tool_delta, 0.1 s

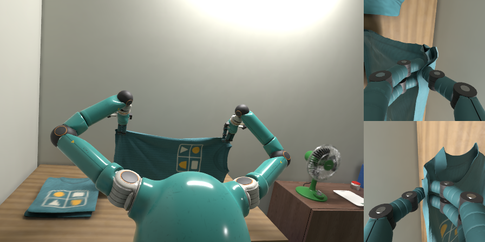R 298 312 1327, -14 80 59, 20 60 -77, 0, tips 0 -7 146, 12 10 147, -12 11 147. L -274 314 1186, -14 80 58, -19 -60 78, 0, tips 0 3 146, 12 -8 148, -12 -12 143. Base. Camera 669, 3 18 98, 99 -14 0

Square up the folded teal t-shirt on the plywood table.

R502484482508501500501t500524485i500481492m500481491 L499520484493500501500t500477487i500522490m500506498 B500500500
